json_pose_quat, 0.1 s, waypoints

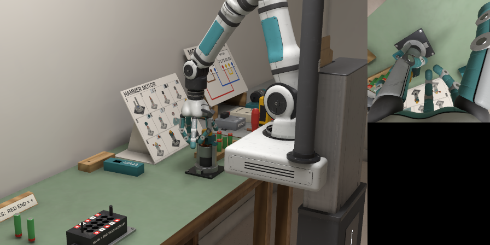R 425 -80 982, 0 0 -100, 99 14 0, 21, tips 0 -18 147, 112 -36 129, 11 15 147, -11 15 147, -112 -36 129. Base. Camera -528 1589 1594, 49 -82 -27, -86 -52 0
{"arm": {"position": [0.425, -0.080, 0.982], "rotation": [0.000, -0.655, -0.756, 0.001], "gripper": 0.021, "thumb": [0.000, -0.018, 0.147], "index": [0.112, -0.036, 0.129], "middle": [0.011, 0.015, 0.147], "ring": [-0.011, 0.015, 0.147], "little": [-0.112, -0.036, 0.129]}, "base": [0.000, 0.000, 0.000]}

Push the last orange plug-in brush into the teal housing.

{"arm": {"position": [0.425, -0.075, 0.982], "rotation": [-0.002, -0.653, -0.757, -0.001], "thumb": [0.000, -0.019, 0.147], "middle": [0.011, 0.014, 0.146]}}
